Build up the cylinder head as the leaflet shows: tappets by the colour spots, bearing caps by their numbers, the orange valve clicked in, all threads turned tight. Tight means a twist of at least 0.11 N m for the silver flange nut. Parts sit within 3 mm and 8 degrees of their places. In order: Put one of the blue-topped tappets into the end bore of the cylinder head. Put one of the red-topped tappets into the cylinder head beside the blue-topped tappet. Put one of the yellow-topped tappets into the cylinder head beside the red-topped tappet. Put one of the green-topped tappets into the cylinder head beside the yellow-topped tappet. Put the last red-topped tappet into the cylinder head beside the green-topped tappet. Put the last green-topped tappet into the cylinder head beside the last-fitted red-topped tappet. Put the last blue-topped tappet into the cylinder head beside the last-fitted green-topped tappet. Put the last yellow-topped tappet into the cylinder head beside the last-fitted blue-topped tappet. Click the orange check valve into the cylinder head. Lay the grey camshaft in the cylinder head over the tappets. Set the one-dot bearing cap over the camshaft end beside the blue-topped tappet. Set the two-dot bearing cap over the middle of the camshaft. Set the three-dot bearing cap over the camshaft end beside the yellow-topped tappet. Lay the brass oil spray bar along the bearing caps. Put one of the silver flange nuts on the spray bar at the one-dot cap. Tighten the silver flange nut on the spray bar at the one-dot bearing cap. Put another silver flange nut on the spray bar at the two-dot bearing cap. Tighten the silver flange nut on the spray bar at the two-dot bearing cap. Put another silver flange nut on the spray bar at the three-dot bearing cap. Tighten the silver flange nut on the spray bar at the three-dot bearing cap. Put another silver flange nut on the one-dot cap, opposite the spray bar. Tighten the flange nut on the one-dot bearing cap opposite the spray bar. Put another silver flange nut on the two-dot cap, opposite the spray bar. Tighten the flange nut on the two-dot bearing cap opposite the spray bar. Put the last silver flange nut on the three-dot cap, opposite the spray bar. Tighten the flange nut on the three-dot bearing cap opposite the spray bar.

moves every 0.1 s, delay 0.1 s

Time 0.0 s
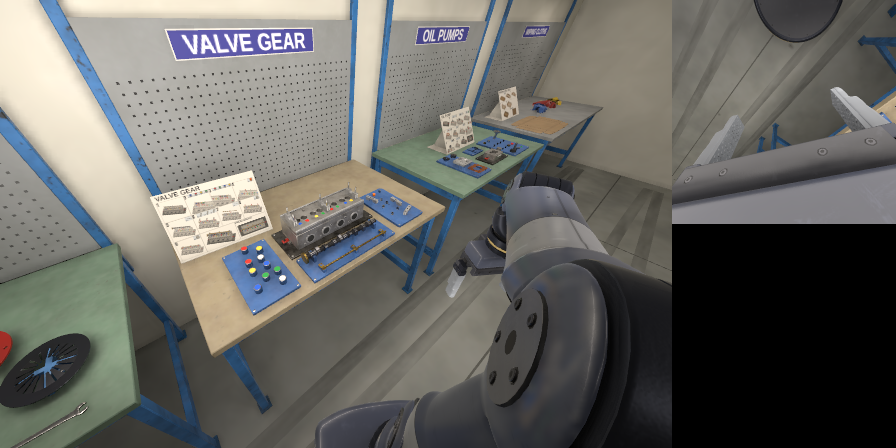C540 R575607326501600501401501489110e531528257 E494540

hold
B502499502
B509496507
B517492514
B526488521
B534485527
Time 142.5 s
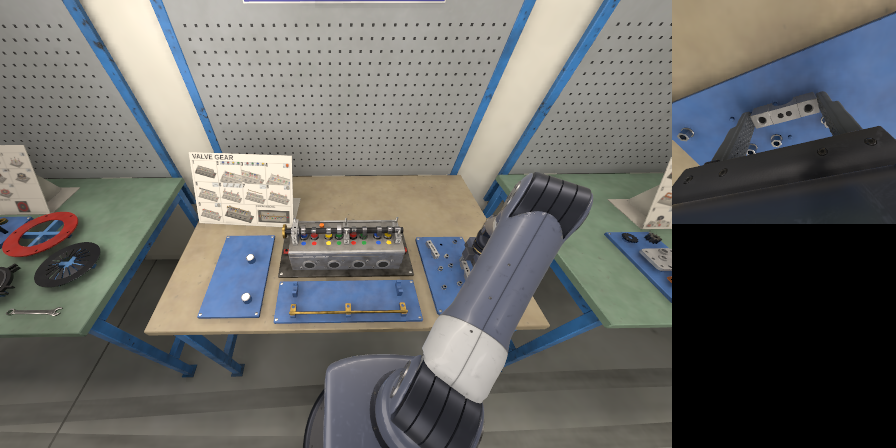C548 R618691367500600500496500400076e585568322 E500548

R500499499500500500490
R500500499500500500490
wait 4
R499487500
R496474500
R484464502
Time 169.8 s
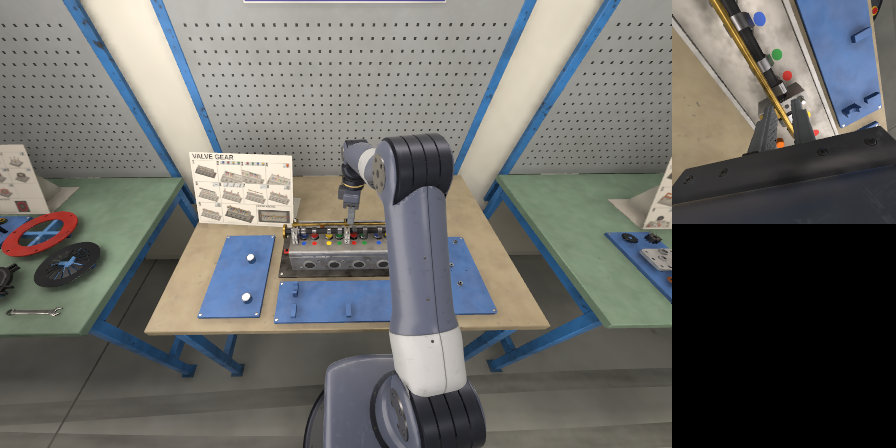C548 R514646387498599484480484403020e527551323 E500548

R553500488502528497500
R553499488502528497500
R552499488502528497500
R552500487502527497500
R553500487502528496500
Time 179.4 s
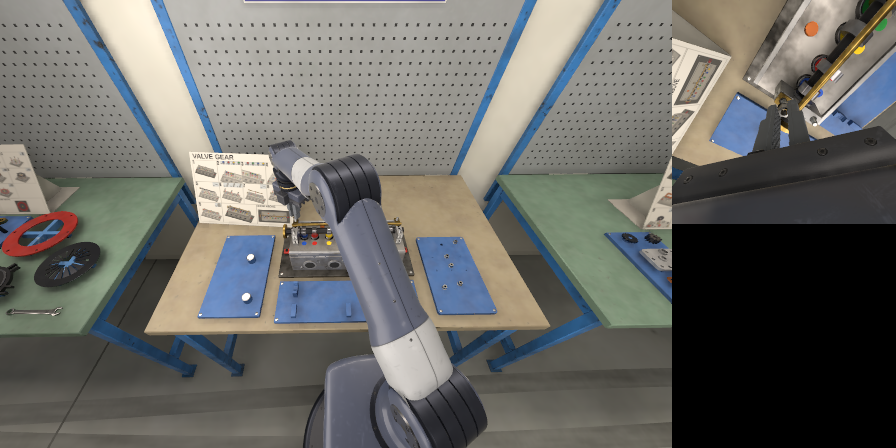C548 R464647393500600499581500441012e503561324 E500548

R501504499
R502504499
R502504499
R501504499
R501504499
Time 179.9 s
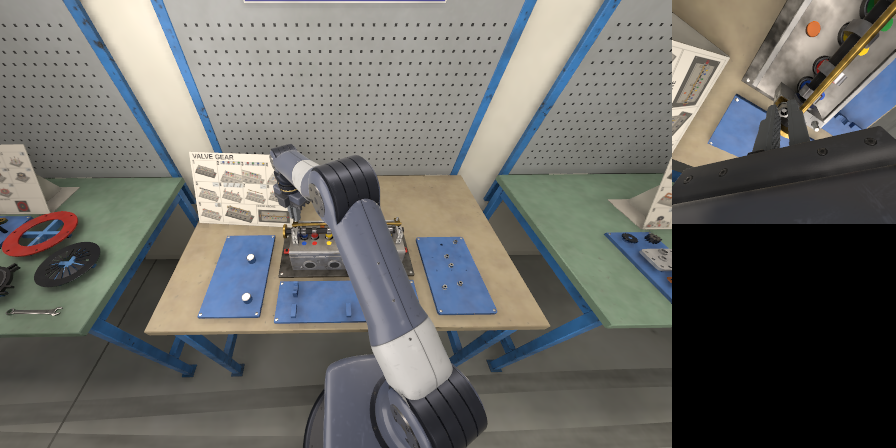C548 R464650393500600499581500441012e503562324 E500548

R501504499
hold
R501499499
hold
hold
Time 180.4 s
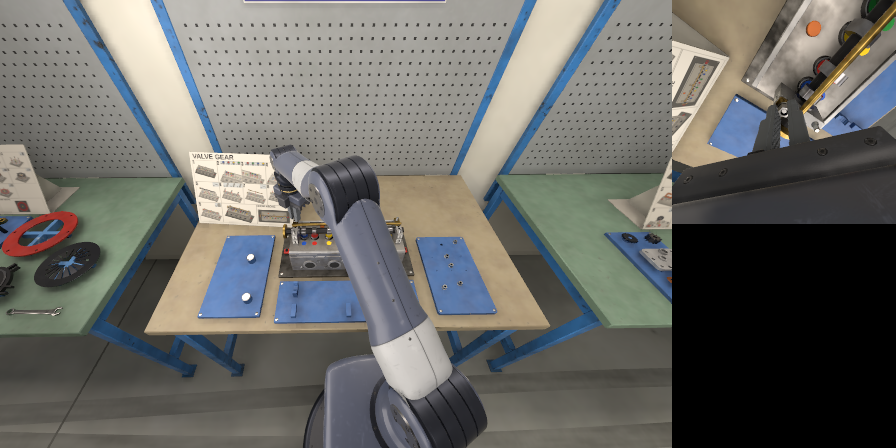C548 R464650393500600499581500441012e503562324 E500548

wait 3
R501499499501508500500
R501500499501518500500
R501500499501532500500
R501500499501545500500
R501500499500551499500
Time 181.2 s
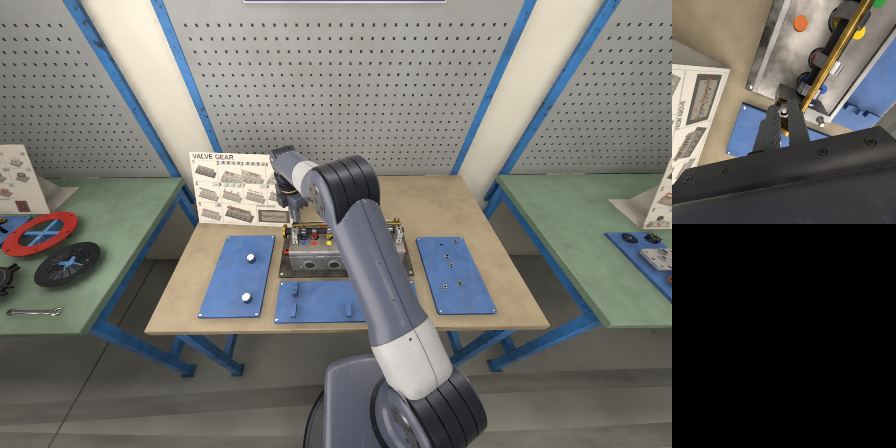C548 R464650393500600500562500421012e503561324 E500548

R501500500500552499500
R501500500500552500500
R501500500500551500500
R501500500500551500500
R501500500501552499500
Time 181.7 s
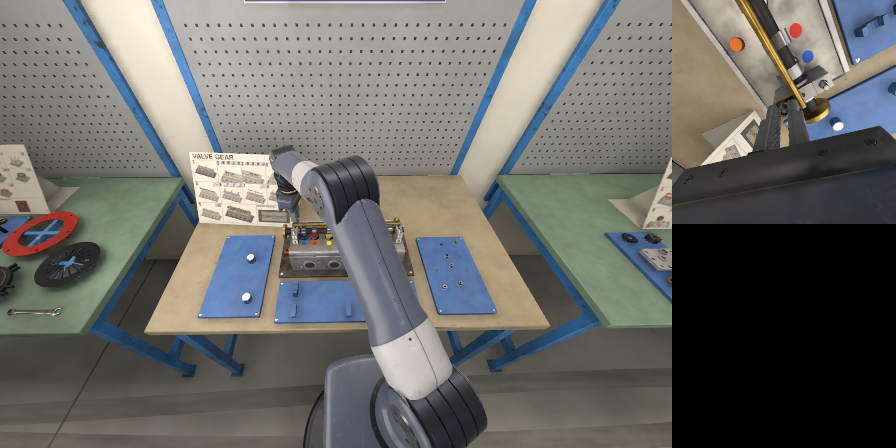C548 R464650393501600500469500405012e503562324 E500548

R501500500501553499500
R501500500500552500500
R501500500500552500500
R501500500501552500500
R502500500501552499500
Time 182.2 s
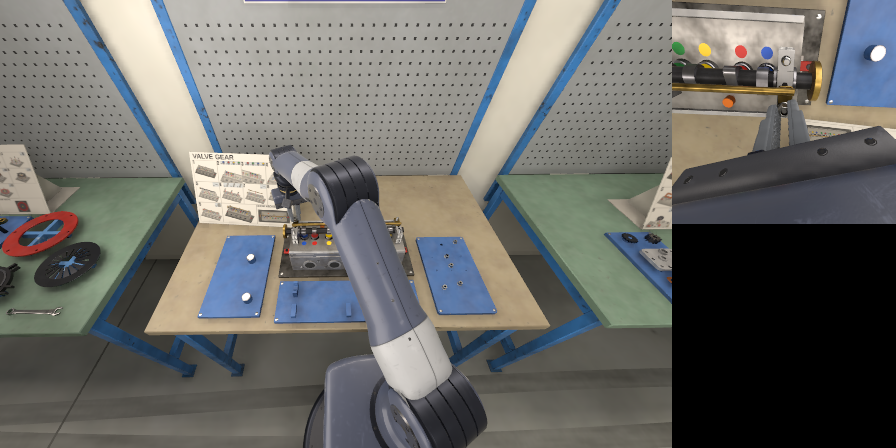C548 R464650393501600499403501474012e503562325 E500548

R502500500500552499500
R502500500500552499500
R502500500501552499500
R502500500501552499500
R502500500500551499500
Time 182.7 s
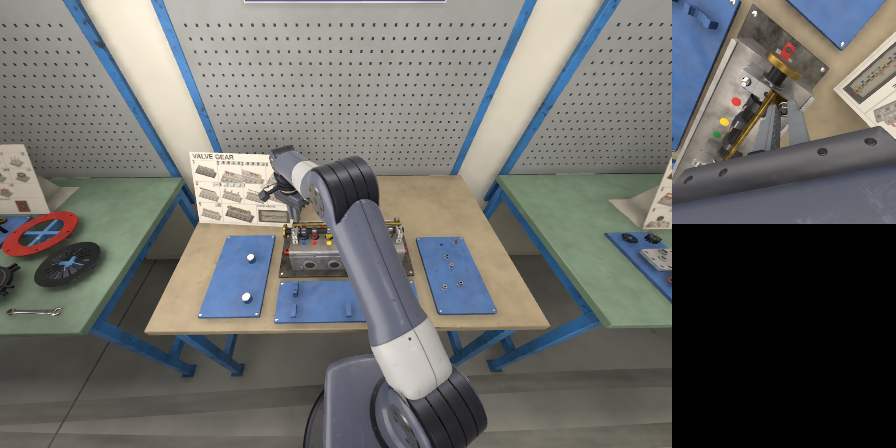C548 R463650393500600499426501567012e503562325 E500548

R502500500500552500500
R502500500500553499500
R502500500500551499500
R502499500500548499510
R502498500500530499506
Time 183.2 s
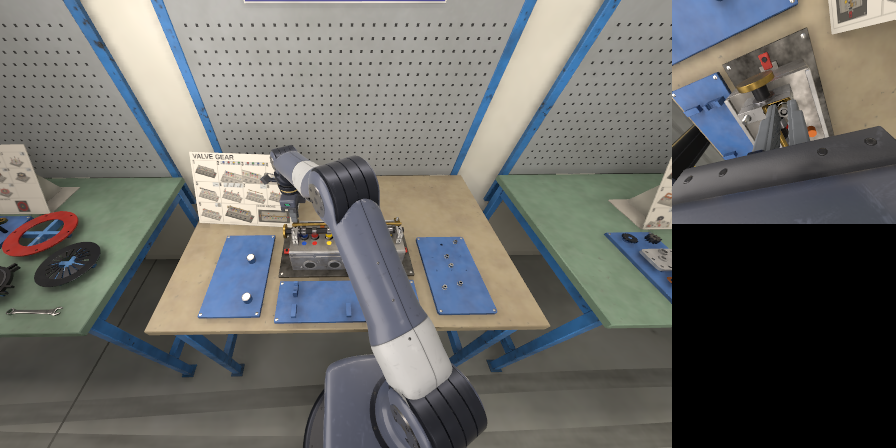C548 R463650393499600499515501599012e503562325 E500548

R502497499501507500500
R501497498501479500500
R501498499500458500500
R500499499500448501500
R501499499500447501500
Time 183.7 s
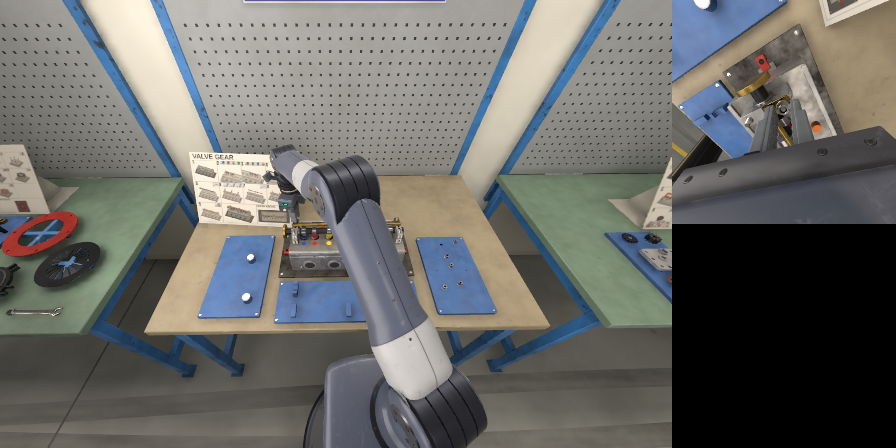C548 R464650393500600500508500600018e503562324 E500548

R502499499500447500500
R501499499500447500500
R501499499500447501500
R501499499500447501500
R502499499500448500500
